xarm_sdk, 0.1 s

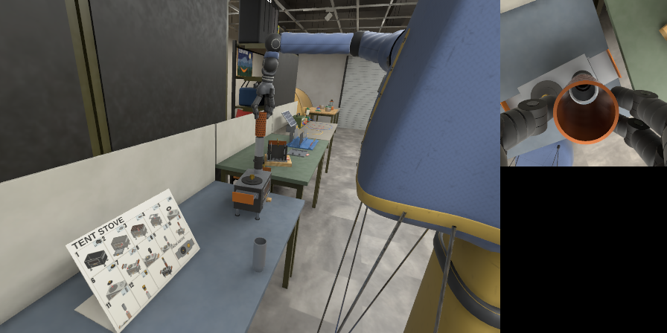R 704 -590 537, 15 -6 -99, -35 -94 1, 49, tips 0 -36 176, 15 36 178, -15 35 178. Base. Camera 182 664 721, 39 -85 -34, -90 -43 5
arm.set_servo_cartesian([704.5, -590.1, 537.3, 179.6, -9.1, -20.5])
arm.set_gripper_position(274)
arm.move_thumb(0.0, -35.9, 175.9)
arm.move_index(15.2, 36.0, 177.8)
arm.move_middle(-15.2, 35.1, 178.1)
base.move(0.0, 0.0, 0.0)

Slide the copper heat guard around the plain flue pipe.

arm.set_servo_cartesian([703.4, -589.9, 533.9, 179.9, -9.4, -20.6])
arm.set_gripper_position(191)
arm.move_thumb(0.0, -8.6, 166.8)
arm.move_index(15.2, 14.1, 171.8)
arm.move_middle(-15.2, 13.2, 172.1)
base.move(0.1, 0.0, 0.0)
